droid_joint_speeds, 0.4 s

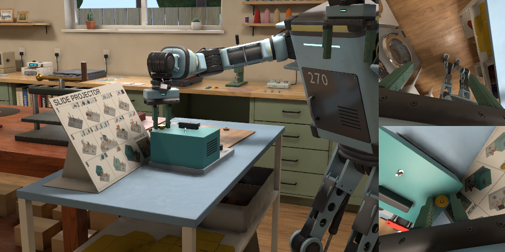R joints 94 32 -70 72 74 -96 131, 596 -240 940, 0 1 -100, 100 -7 0, 32. L joints 143 68 -86 123 -59 111 -110, 333 313 1198, 0 0 -100, 15 -99 0, 110. Torso joints 459. Base. Camera 1175 1206 1282, -42 -88 -22, -90 43 0

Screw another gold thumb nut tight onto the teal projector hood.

[0.03, 0.02, -0.07, 0.01, 0.05, 0.04, -1.97, 0.71, 0.00, 0.00, 0.00, 0.00, 0.00, 0.00, 0.00, 0.00, 0.000, 0.000, 0.000, 0.000]
